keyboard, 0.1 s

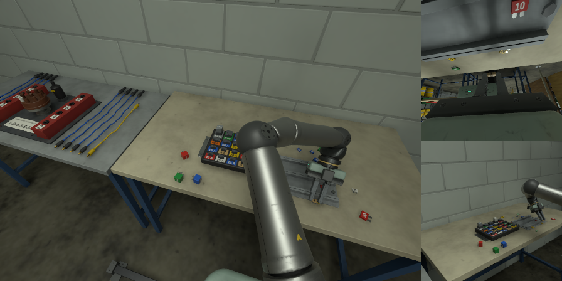R 374 631 333, -26 76 -60, 92 1 -39, 18. Base. Camera 688, 0 71 70, 100 0 0

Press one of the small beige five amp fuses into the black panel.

> a20 r12 w13 i7 q1 l3 x18
